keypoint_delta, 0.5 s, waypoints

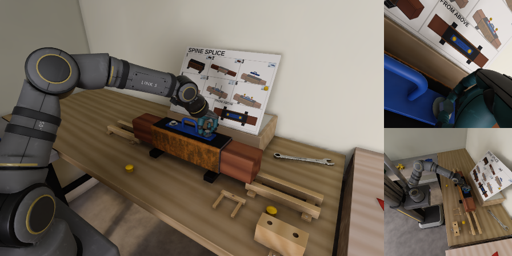R 49 396 666, -3 100 -1, 83 3 56, 5, tips 14 26 90, 15 51 91, 5 36 54. Base. Camera 1348, -1 48 88, 100 2 0

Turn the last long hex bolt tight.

R495499500509501517507499487t501502499i500497499m500501501 B500500500
